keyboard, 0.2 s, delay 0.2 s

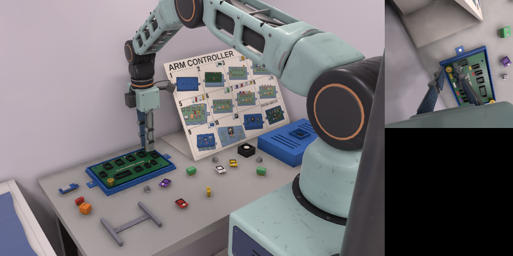R -144 555 1010, 0 100 0, 52 0 -86, 27. Base. Camera 598, -1 45 89, 100 1 0

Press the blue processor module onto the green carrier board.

> a26 r9 s25 q2 z8
